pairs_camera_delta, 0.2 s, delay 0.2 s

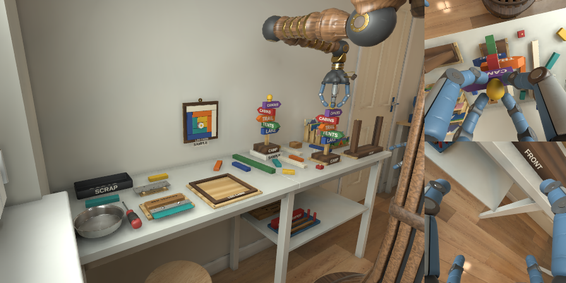R 1097 125 1424, -33 60 73, 87 -11 48, 195, tips 0 -110 179, 109 0 179, 0 109 179, -109 0 179. L 654 -204 1369, -1 96 26, -41 24 -88, 42, tips 0 31 179, 31 0 179, 0 -31 179, -31 0 179. Base. Camera 1309, 1 -96 -26

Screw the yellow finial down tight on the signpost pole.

R: position x=+0 y=+0 z=+0 rotation rx=+0.1 ry=+0.0 rz=+0.0 index index_x=+0 index_y=+0 index_z=+0 | L: position x=-1 y=+0 z=+0 rotation rx=+0.5 ry=-43.3 rz=-11.6 grip=+1 thumb thumb_x=+0 thumb_y=+0 thumb_z=+0 index index_x=+0 index_y=+0 index_z=+0 middle middle_x=+0 middle_y=+0 middle_z=+0 ring ring_x=+0 ring_y=+0 ring_z=+0 | base forward=+0 left=+0 turn_left=+0.0
